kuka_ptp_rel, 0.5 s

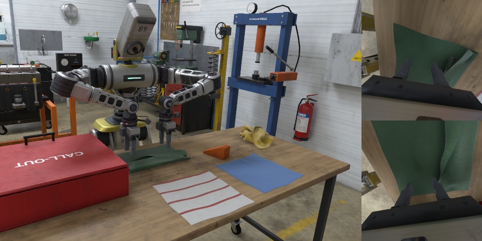R joints 96 37 -117 128 -100 69 1, 311 -119 46, 0 0 -100, 100 0 0, 51. L joints 91 28 -111 123 80 -73 6, 312 70 46, 0 0 -100, 100 0 0, 50. Torso joints 391. Base. Camera 1460 -672 573, -78 56 -28, 57 82 5

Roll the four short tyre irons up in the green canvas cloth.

R: PTP_REL {A1 -2.15, A2 -0.38, A3 -1.81, A4 5.38, A5 -6.54, A6 0.45, A7 7.51}
R: GRIP(54.8)
L: PTP_REL {A1 -1.97, A2 -0.64, A3 -1.63, A4 4.83, A5 -5.19, A6 0.07, A7 6.69}
L: GRIP(53.6)
